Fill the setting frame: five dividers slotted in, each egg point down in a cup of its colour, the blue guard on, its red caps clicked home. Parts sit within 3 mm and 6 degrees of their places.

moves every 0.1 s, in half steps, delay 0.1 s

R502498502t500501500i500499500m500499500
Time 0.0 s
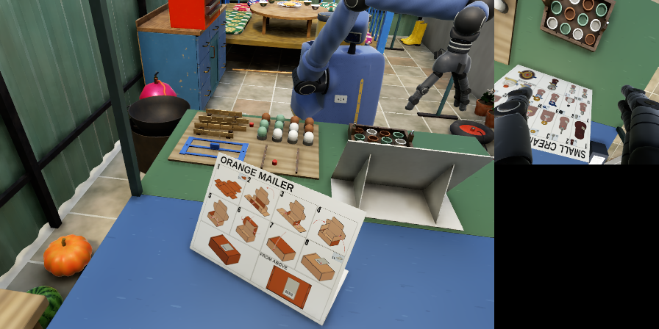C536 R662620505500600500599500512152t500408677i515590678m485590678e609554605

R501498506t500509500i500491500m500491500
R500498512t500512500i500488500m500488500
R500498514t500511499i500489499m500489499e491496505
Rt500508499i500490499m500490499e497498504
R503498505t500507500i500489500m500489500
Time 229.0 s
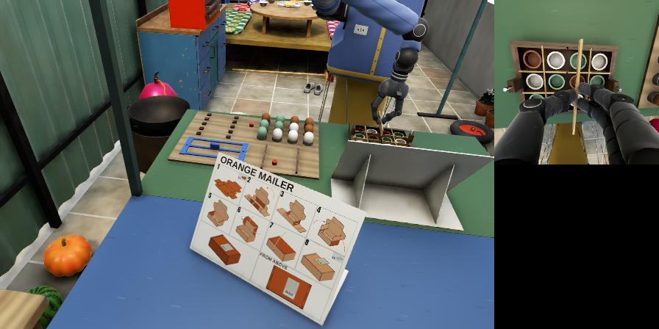C536 R651667563491600502402491519000t500490676i515510677m485510678e568534596

R502544500
R498530502
hold
R504502503
hold
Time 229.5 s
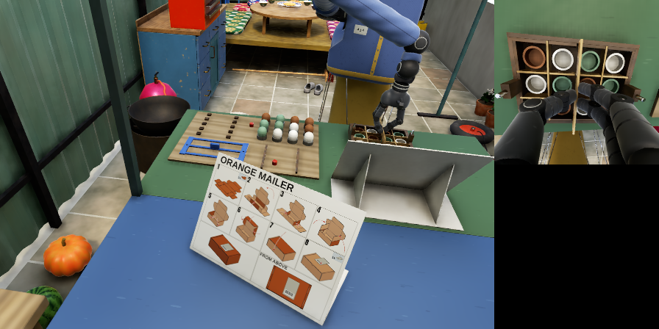C536 R652675562492600502402492518000t500490676i515510677m485510678e568539594

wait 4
R502498500
hold
R500500500
hold
hold
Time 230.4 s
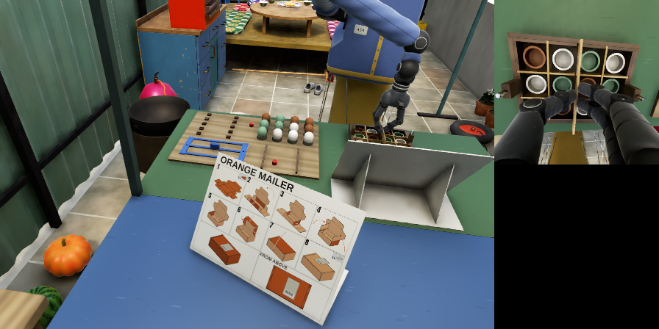C536 R652676562492600502402492518000t500490676i515510677m485510678e568540594

Rm500485493
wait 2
R504502501
R506506501502500502500
R506506501504498501500
R506506503506498501500
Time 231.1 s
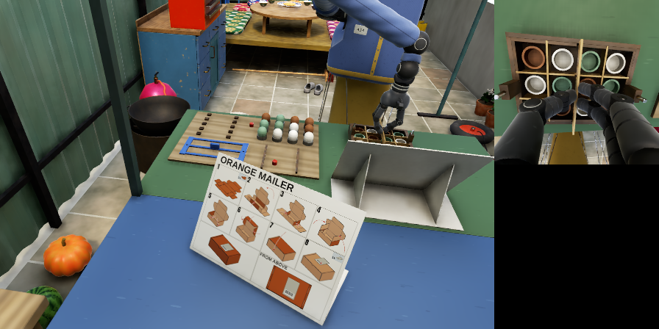C536 R652677562491600503402491518000t500490676i515511677m485510678e569541594

R504506503
R504506501
R500502500
R498500502
R498500502
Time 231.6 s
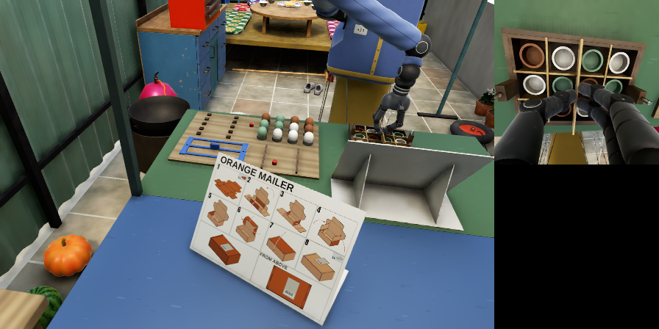C536 R652678563491599505402491517000t500490676i515511677m485510678e569542593

R500502502
R500502498
R501502494498498500500
R503502496
R504504501498500502500
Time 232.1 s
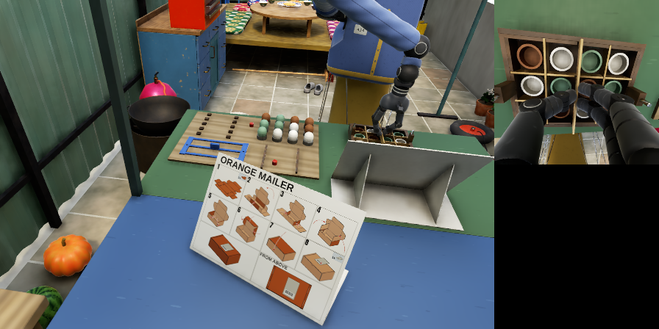C536 R651679562491600504402491517000t500490676i515510677m485510678e569542593

R504502501498502502500
R506502501
R506504501498502500500
hold
R502506502
